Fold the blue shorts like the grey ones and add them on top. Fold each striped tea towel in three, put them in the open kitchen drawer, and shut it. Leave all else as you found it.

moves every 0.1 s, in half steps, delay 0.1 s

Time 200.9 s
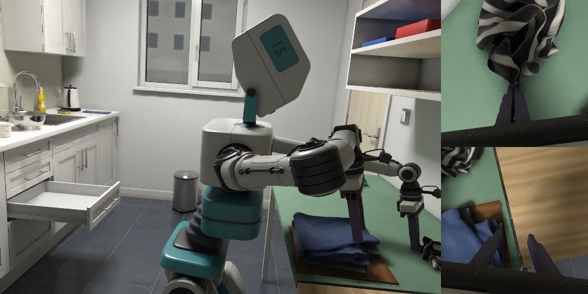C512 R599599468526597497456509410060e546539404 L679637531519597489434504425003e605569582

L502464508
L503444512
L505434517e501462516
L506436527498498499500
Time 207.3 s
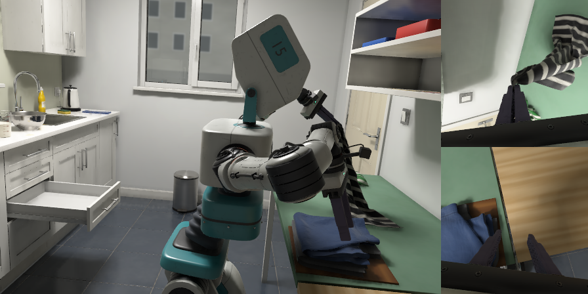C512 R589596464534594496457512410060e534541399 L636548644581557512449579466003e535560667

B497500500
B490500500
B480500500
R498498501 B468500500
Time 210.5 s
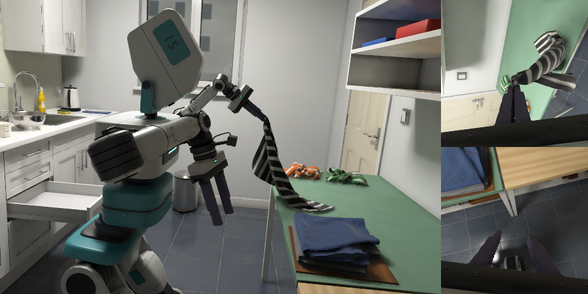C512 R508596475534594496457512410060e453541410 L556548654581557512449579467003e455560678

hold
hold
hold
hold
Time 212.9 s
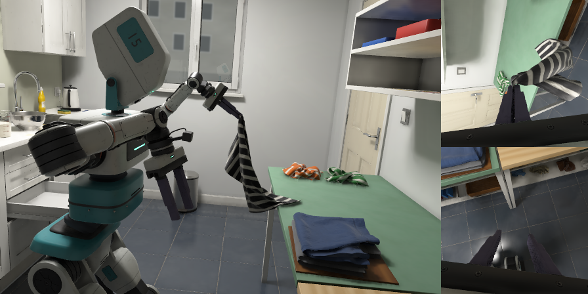C512 R481596478534594496457512410060e425541414 L529548658581557512449579467003e428560682

hold
hold
hold
hold
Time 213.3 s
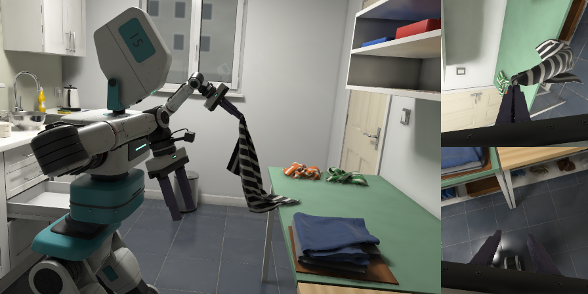C512 R481596478534594496457512410060e426541414 L529548658581557512449579467003e428560682

hold
hold
hold
hold
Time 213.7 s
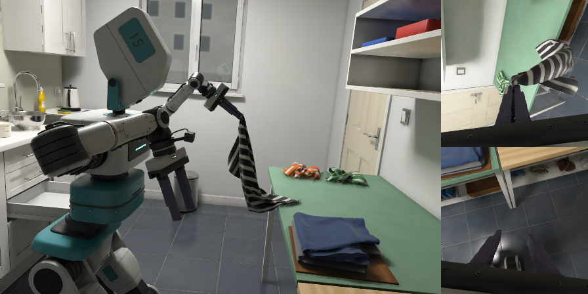C512 R481596478534594496457512410060e426541414 L529548658581557512449579467003e428560682

hold
hold
hold
hold
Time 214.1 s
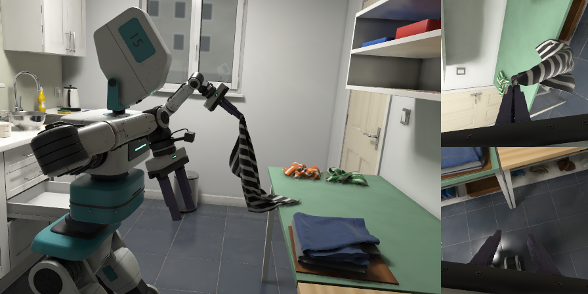C512 R481596478534594496457512410060e426541414 L529548658581557512449579467003e428560682

hold
hold
hold
hold
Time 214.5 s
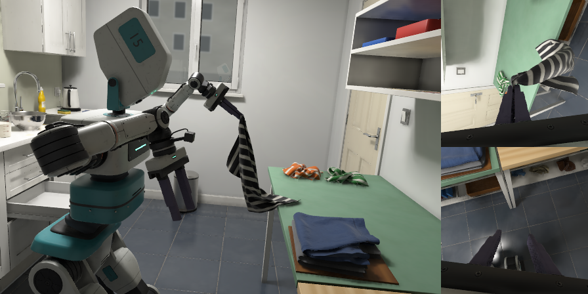C512 R481596478534594496457512410060e426541414 L529548658581557512449579467003e428560682

hold
hold
hold
hold
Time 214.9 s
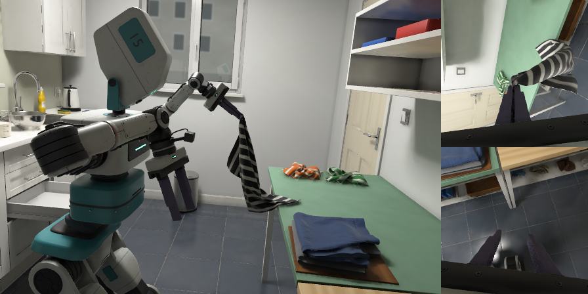C512 R481596478534594496457512410060e426541414 L529548658581557512449579467003e428560682

hold
hold
hold
hold
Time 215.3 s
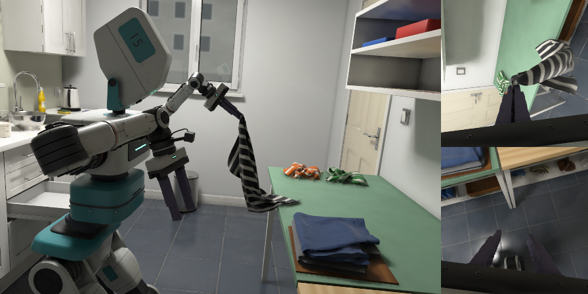C512 R481596478534594496457512410060e426541414 L529548658581557512449579467003e428560682

hold
hold
hold
hold
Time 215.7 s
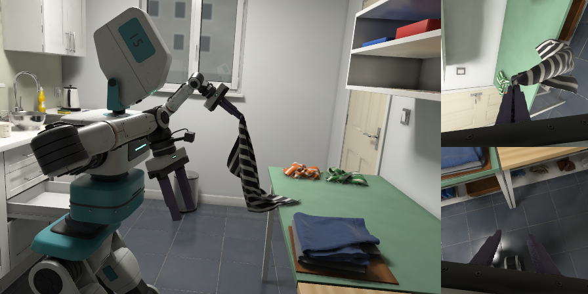C512 R481596478534594496457512410060e426541414 L529548658581557512449579467003e428560682

hold
hold
hold
R507502496504506499500 L498492486504504499500
R514504490509512495500 L497484470508510498500
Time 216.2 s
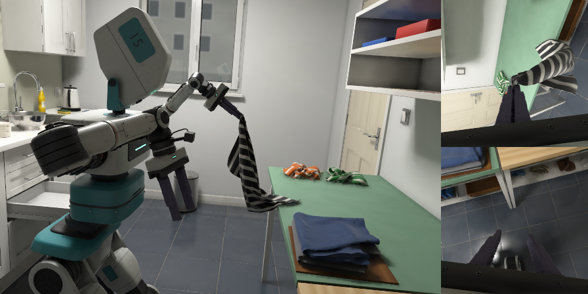C512 R482596478534594496456513411060e425541414 L529547657581557511449580468003e429559682

R520506484514518492500 L497476455513516496500
R524506481518524491500 L497470445515520496500
R527506480518526491500 L497470438518520497500
R527506480518526491500 L497470438518520497500
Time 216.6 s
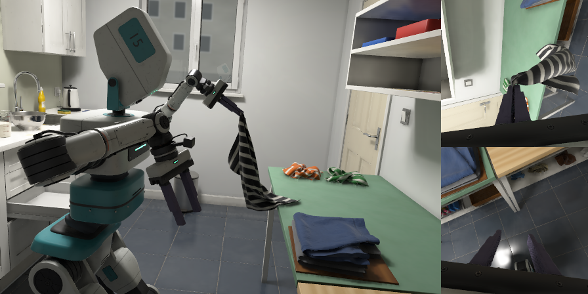C512 R487597474540592502443526422060e419546411 L528542646584554507448584484003e434557681

R527506480518526491500 L497470438515520496500
R527506480518526491500 L495468439515520496500
R527506480518524491500 L495470441517520495500
R527506480521524492500 L495472441518520497500
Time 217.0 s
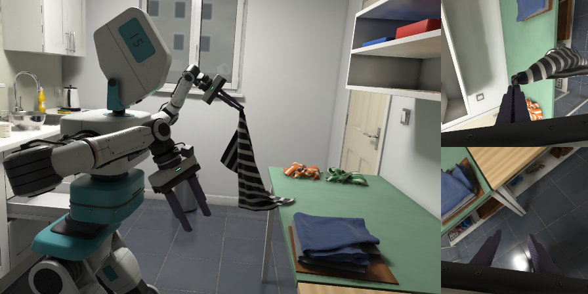C512 R493599470546588506432540439060e414551409 L527535633586551501449586503003e443553679

R519504488523522493500 L495482439518520497500
R510504499526518497500 L497494440518518497500
R504504507529514498500 L499500440520514496500e533480484
R505506509531512499500 L499502440520514496500e534476480
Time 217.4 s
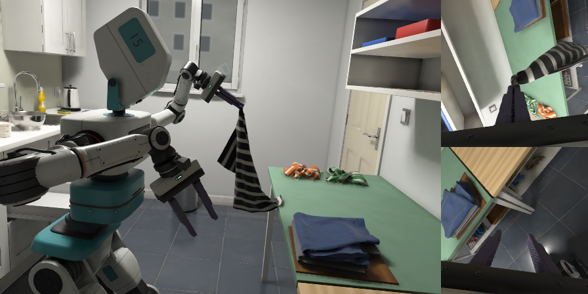C512 R496600469550585516426552458060e407555408 L526533619587549496453585521003e451549676

R504506507531514499500 L497502440520514496500e532478480
R504504507529514498500 L498504442520516498500
R505504509529514498500 L498504442520516498500
R505504509529512500500 L497504440518514499500
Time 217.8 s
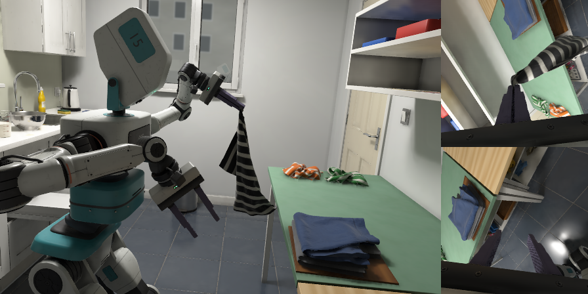C512 R497601471554579529423560479060e400559408 L526533607587548494458582539003e458545671

R504504507531512499500 L497502440518514497500
R506502507531514499500 L499502440520514496500
R506502507529514500500 L497502440520514496500
R506502507529514498500 L498502442520514496500
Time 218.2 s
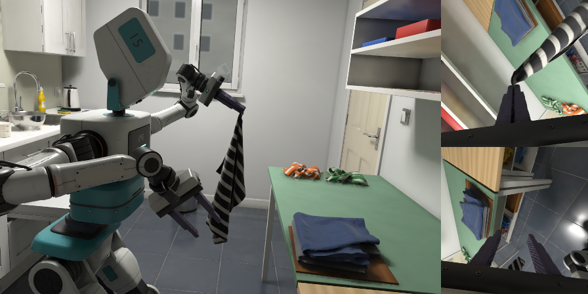C512 R498602472557571541422562501060e394561408 L526534593588547492464576555003e467540664

R504504507530514497500 L497504440520516496500
R503502510531512499500 L498502442520516496500
R501502512528510504500 L500502450518512499500
R499504519529508508503 L500504458516510499500e518476468
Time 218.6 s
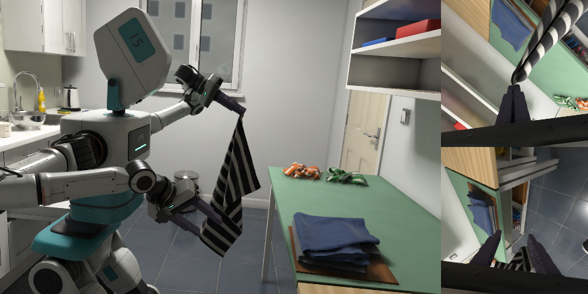C512 R499602474561561550422559522060e389563409 L525535581588547490472567569003e474535655

R499504525531504512500 L501504460516510497500
R499504525531504512504 L500502463516510497500
R497504526531504512500 L502504464514508498500
R497504526531504512504 L502504464514508498500
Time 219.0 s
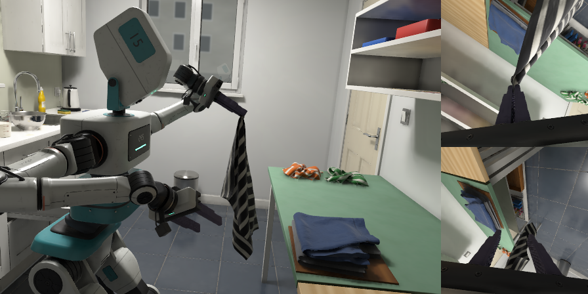C512 R498603480558554561419545537064e390563409 L526536573588547490477559578003e477531649

R497504526529504513500 L500504465516510497500
R497504526529504513500 L500502465516510497500e506478471
R497502526531504512500 L500502465516508497500e504474472
R497504526531504512503 L500502465516508497500e508480469
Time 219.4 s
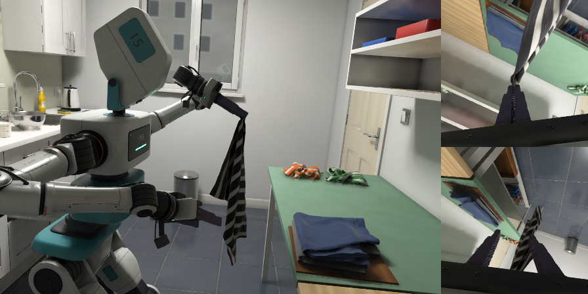C512 R498604486555544571417527548066e392563409 L526536565588547490484549586003e479527643

R499504525531504512500 L502504464516510497500e510486468
R498502523528504511500 L502504464514508498500
R499500519524504510500 L500502471512508499500
R499500513519502507500 L500502479510506499500
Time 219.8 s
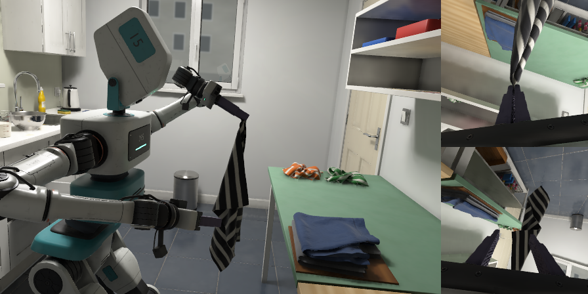C512 R498604490554534577417509555069e395563408 L526537558588547490489539591003e481524636

R500500508 L501502489
R499500504502500501500
hold
hold
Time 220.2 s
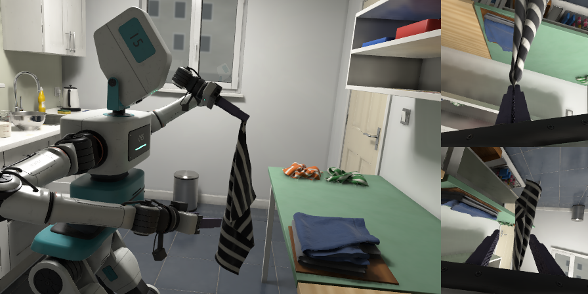C512 R498604492554531578417505555069e396563408 L526537556588547490491537592003e482523635

hold
hold
hold
hold
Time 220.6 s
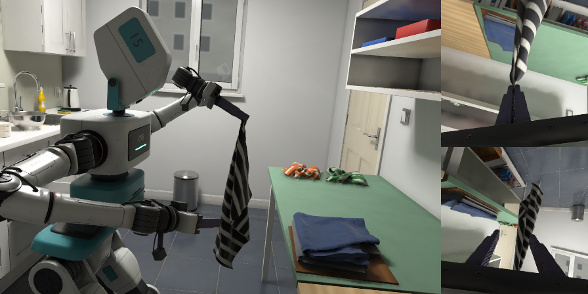C512 R498604492554531578417505555069e396563408 L526537556588547490491538592003e482523635

hold
hold
hold
hold
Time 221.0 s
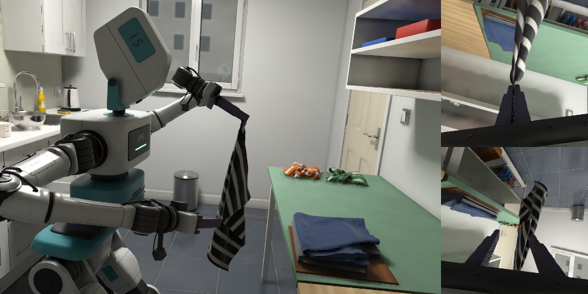C512 R498604492554531578417505555069e396563408 L526537556588547490491538592003e482523635

hold
hold
hold
hold
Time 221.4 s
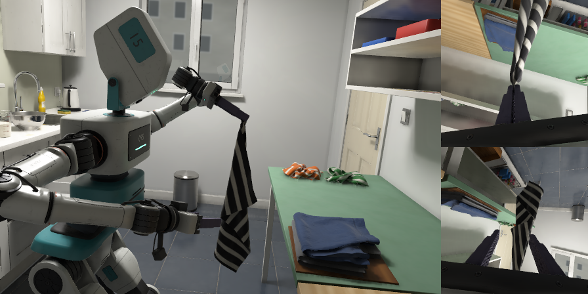C512 R498604492554531578417505555069e396563408 L526537556588547490491538592003e482523635

hold
hold
hold
hold
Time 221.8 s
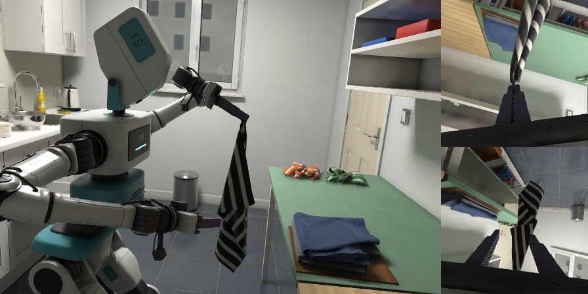C512 R498604492554531578417505555069e396563408 L526537556588547490491538592003e482523635

hold
hold
hold
hold
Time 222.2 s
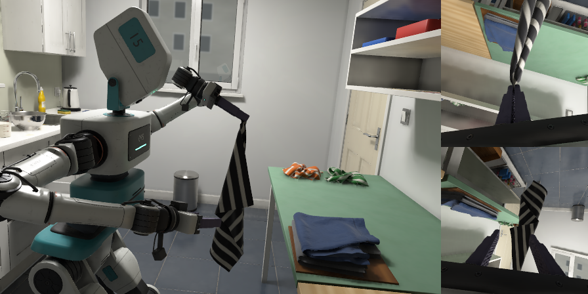C512 R498604492554531578417505555069e396563408 L526537556588547490491538592003e482523635

hold
hold
hold
hold
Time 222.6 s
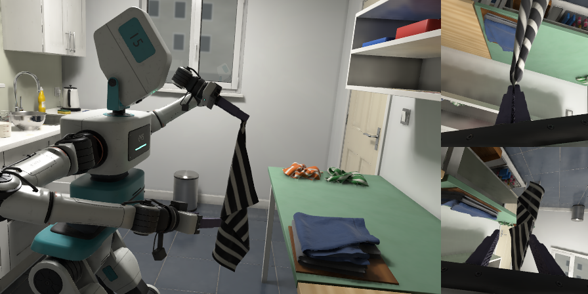C512 R498604492554531578417505555069e396563408 L526537556588547490491538592003e482523635

hold
hold
hold
hold
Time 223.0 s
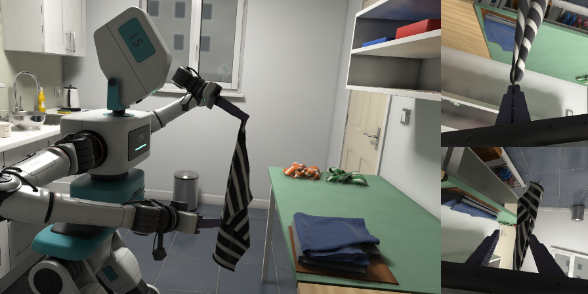C512 R498604492554531578417505555069e396563408 L526537556588547490491538592003e482523635

hold
hold
hold
hold
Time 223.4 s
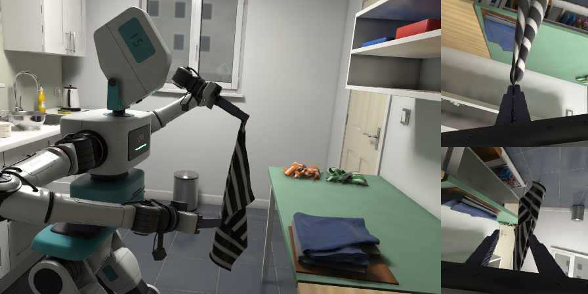C512 R498604492554531578417505555069e396563408 L526537556588547490491538592003e482523635

hold
hold
hold
hold
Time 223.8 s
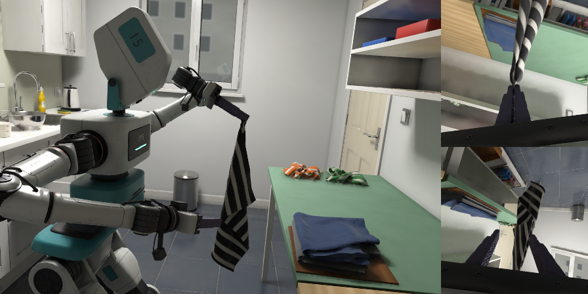C512 R498604492554531578417505555069e396563408 L526537556588547490491538592003e482523635

hold
hold
hold
hold
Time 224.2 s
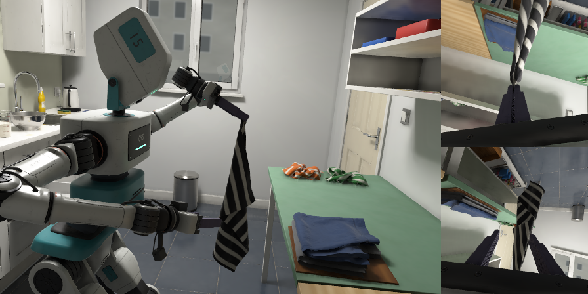C512 R498604492554531578417505555069e396563408 L526537556588547490491538592003e482523635

hold
hold
hold
hold
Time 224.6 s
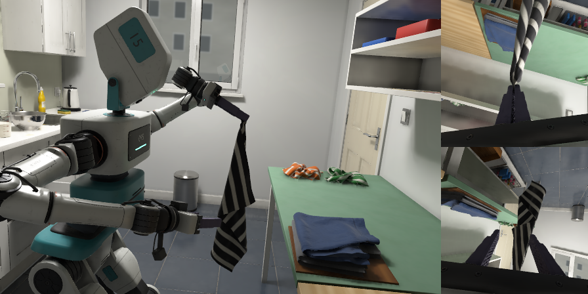C512 R498604492554531578417505555069e396563408 L526537556588547490491538592003e482523635

hold
hold
hold
hold
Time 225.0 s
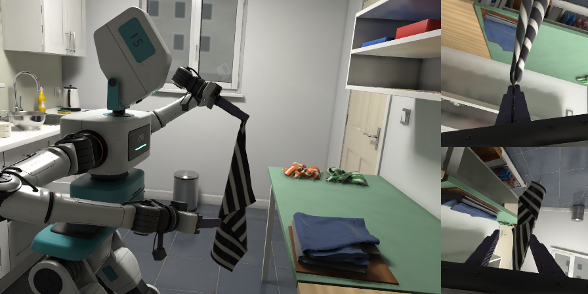C512 R498604492554531578417505555069e396563408 L526537556588547490491538592003e482523635

hold
hold
hold
hold
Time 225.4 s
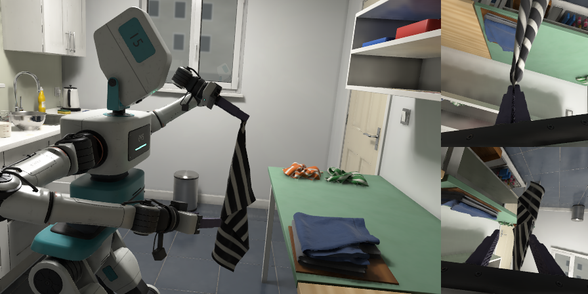C512 R498604492554531578417505555069e396563408 L526537556588547490491538592003e482523635

hold
hold
hold
hold
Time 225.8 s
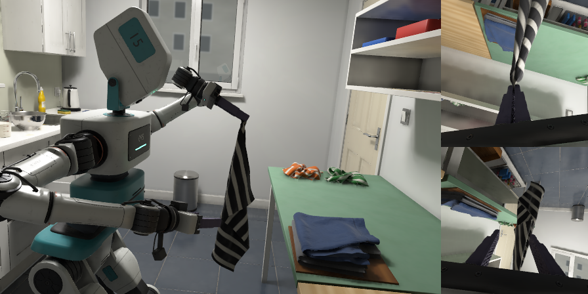C512 R498604492554531578417505555069e396563408 L526537556588547490491538592003e482523635

hold
hold
hold
hold
R504500501500496500500 L498498501500506500500
